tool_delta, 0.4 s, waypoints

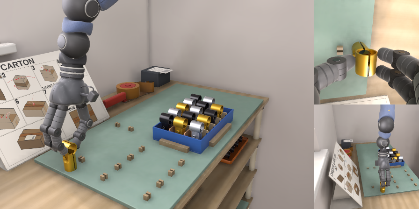R -241 381 666, -12 97 -20, -52 -24 -82, 32, tips 0 -29 177, 15 26 178, -15 25 178. Base. Camera 470, 0 38 93, 100 1 0

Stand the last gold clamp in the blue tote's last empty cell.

R500500501500500500482t500516495i500489496m500491497
